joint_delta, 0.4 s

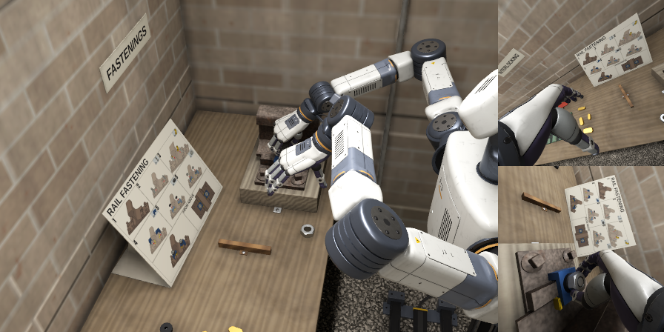R joints 58 95 -71 112 74 -37 -10, 482 -484 158, 16 -29 -94, 88 48 0, 33, tips 16 23 124, 23 71 125, 6 71 125, -9 41 58, -21 39 53. L joints 126 10 -91 105 -92 89 -85, 446 -68 399, 0 0 -100, -100 0 0, 96, tips 15 12 123, 21 -106 124, 4 -106 125, -13 -107 122, -28 -104 102. Torso joints 707. Base. Camera 458 796 1223, 8 -74 -66, -100 -6 -6

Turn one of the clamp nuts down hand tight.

R502458512549251334902483t502530490i498484496m499484494r499501499l500501499 L500500500500500500501500 B500500500
